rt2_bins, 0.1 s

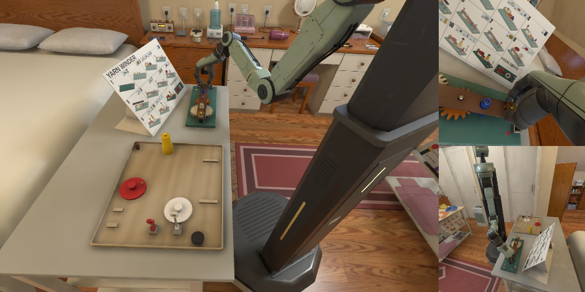R 671 107 76, 0 0 -100, 73 69 0, 17, tips 20 39 148, 31 73 149, 8 77 150, -13 48 74. Base. Camera -282 526 630, 62 -35 -70, -45 -89 5

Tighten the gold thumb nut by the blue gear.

0 128 129 128 129 128 103 249 128 128 128 128 128 128 128 127 128 128 129 127 128 128 128
